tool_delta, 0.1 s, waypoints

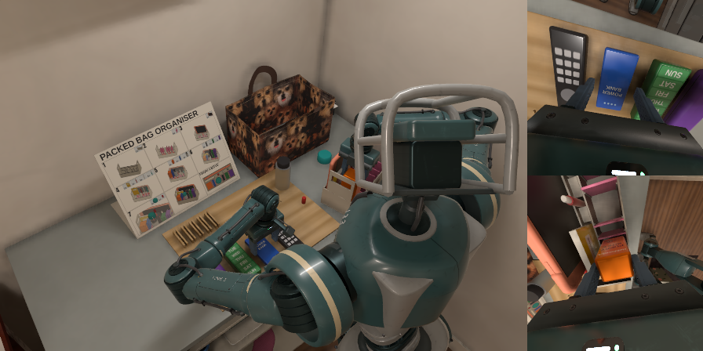R 291 942 918, -1 100 0, 79 1 -61, 55. L 8 1051 733, 0 100 0, -78 0 -63, 70. Base. Camera 1102, 0 72 70, 100 -1 0

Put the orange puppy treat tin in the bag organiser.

R500500506501501502490 L500500504499499499500 B500500500
